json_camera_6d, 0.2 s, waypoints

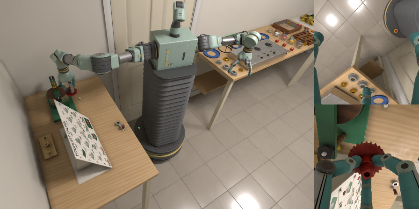R -552 -97 1259, -7 67 74, 98 -9 17, 20, tips 0 -18 146, 16 9 146, -15 8 146. L 586 -254 1419, -7 68 73, -93 21 -29, 142, tips 0 82 147, 71 -41 147, -71 -41 147. Base. Camera 1113, 7 -68 -73
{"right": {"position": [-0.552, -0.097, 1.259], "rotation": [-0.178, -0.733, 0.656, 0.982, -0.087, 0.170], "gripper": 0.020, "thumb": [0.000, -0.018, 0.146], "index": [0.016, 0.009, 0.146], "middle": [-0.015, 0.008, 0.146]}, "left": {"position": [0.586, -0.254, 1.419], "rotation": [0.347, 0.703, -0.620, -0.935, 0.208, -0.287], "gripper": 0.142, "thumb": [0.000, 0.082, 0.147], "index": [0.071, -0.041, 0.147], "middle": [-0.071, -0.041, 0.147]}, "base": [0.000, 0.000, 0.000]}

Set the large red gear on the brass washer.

{"right": {"position": [-0.597, -0.146, 1.258], "rotation": [-0.525, -0.654, 0.544, 0.848, -0.344, 0.404], "gripper": 0.005, "thumb": [0.000, -0.004, 0.139], "index": [-0.004, -0.002, 0.135], "middle": [0.004, -0.002, 0.135]}, "left": {"position": [0.586, -0.254, 1.419], "rotation": [0.347, 0.703, -0.621, -0.935, 0.207, -0.288], "gripper": 0.142, "thumb": [0.000, 0.082, 0.147], "index": [0.071, -0.041, 0.147], "middle": [-0.071, -0.041, 0.147]}, "base": [0.000, 0.000, 0.000]}
